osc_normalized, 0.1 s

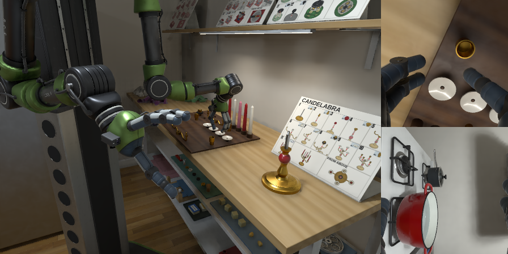R 436 -285 343, 97 -18 -14, 14 -2 99, 126, tips 0 -75 146, 12 74 147, -12 74 147. L 283 472 103, 3 -6 -100, -93 36 -5, 44, tips 0 31 145, 12 -30 146, -12 -30 146. Base. Camera 612 -606 535, -38 85 -36, 91 41 0

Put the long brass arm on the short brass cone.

[0.000, 0.000, 0.000, 0.000, 0.000, 0.000, -1.00, 0.000, 0.000, 0.000, 0.000, 0.000, 0.000, 0.000, 0.000, 0.000, -0.128, 0.022, -0.023, 0.004, 0.005, 0.115, 0.30, 0.000, 0.000, 0.000, 0.000, 0.000, 0.000, 0.000, 0.000, 0.000, 0.000, 0.000, 0.000]
